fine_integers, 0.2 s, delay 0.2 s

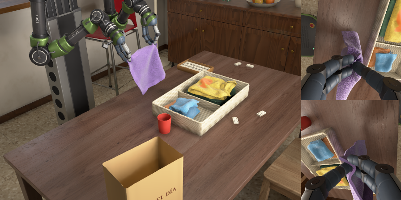R 404 -45 255, 35 18 -92, -90 33 -28, 0, tips 0 -5 146, 12 3 146, -12 7 148. L 427 132 288, 19 -3 -98, 98 1 19, 0, tips 0 11 144, 12 -4 146, -12 -4 146. Base. Camera 1334 -1145 864, -51 69 -51, 82 57 -4
40413,-4550,25505,-16183,22156,-838,0,0,-463,14608,1152,266,14601,-1151,679,14757,42681,13224,28759,21003,21174,1630,0,0,1082,14440,1152,-369,14579,-1151,-414,14641,0,0,0

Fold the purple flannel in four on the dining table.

38566,-3065,27702,-19245,22569,-1759,0,0,2762,12338,1152,-2041,13200,-1151,-1940,13196,40938,15247,25986,21413,20962,1634,0,0,-1750,12684,1151,1856,13261,-1151,1952,13239,-4,2,-1
